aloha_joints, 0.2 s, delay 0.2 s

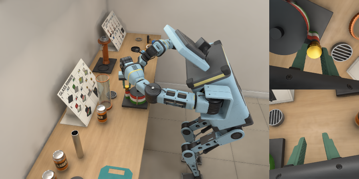R joints 110 58 -74 119 -126 73 56, 590 -251 136, 65 9 -76, 13 -99 -1, 36. L joints 120 -2 -75 54 80 -100 -25, 606 -26 131, 0 -2 -100, 99 16 0, 29. Torso joints 334. Base. Camera 373 1235 1146, 11 -77 -63, -99 -14 0
[2.101, -0.043, -1.306, 0.940, 1.394, -1.752, -0.444, 0.27, 1.919, 1.007, -1.293, 2.072, -2.192, 1.271, 0.969, 0.33, 0.334, 0.000, 0.000, 0.000]

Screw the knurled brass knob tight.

[2.114, -0.035, -1.339, 0.952, 1.419, -1.742, -1.313, 0.00, 1.918, 1.007, -1.293, 2.073, -2.193, 1.272, 0.970, 0.33, 0.335, 0.000, 0.000, 0.000]
